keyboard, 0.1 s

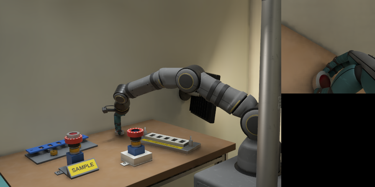R -115 410 1318, 0 100 0, -19 0 98, 32, tips 13 17 104, 19 61 105, 4 62 105. Base. Camera 428, -1 18 98, 100 4 0

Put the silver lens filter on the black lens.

> x15
